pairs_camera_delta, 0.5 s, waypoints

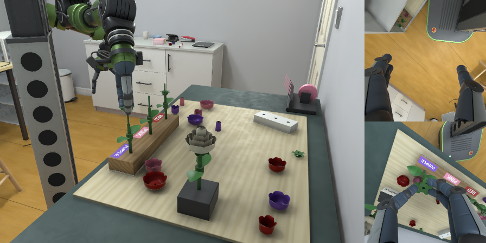R -142 -43 745, 0 91 42, -27 -41 87, 18, tips 0 -24 146, 12 12 147, -12 12 148. L -354 -166 1404, 14 88 46, -94 27 -23, 126, tips 0 75 145, 12 -74 147, -12 -74 147. Base. Camera 1308, 0 -91 -42

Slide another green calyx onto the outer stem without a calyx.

R: position x=+0 y=+31 z=+14 rotation rx=-0.1 ry=+0.0 rz=+0.0 grip=-14 thumb thumb_x=+0 thumb_y=+8 thumb_z=-2 index index_x=+0 index_y=-6 index_z=-1 middle middle_x=+0 middle_y=-6 middle_z=-2 | L: position x=+0 y=+0 z=+0 rotation rx=+0.0 ry=+0.0 rz=+0.1 | base forward=+0 left=+0 turn_left=+0.0
